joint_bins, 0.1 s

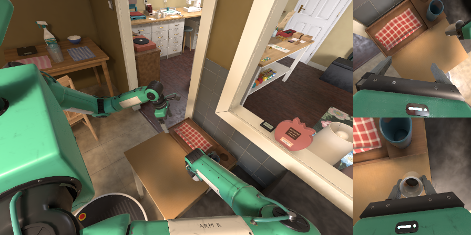R joints 84 35 -123 106 -125 55 -94, 547 -169 85, 26 0 -97, 3 -100 1, 52. L joints 33 22 -37 116 41 -104 8, 545 98 233, 25 -24 -94, -69 -72 0, 110. Torso joints 740. Base. Camera 198 -358 855, 46 53 -71, 80 -60 8

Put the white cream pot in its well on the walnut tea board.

131 128 129 128 133 129 125 99 128 128 128 128 128 128 128 254 128 128 128 128
